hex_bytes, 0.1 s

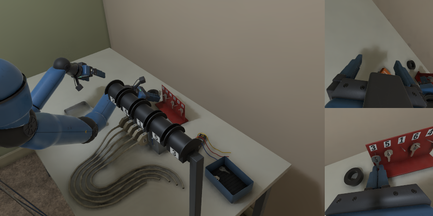R -73 838 1129, 77 52 37, 42 1 -91, 6. L -389 767 1243, 41 67 62, 91 -31 -27, 94. Camera 887, -3 62 78, 100 5 0

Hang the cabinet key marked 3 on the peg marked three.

8107FD82E800800800FFF800800800800800800000
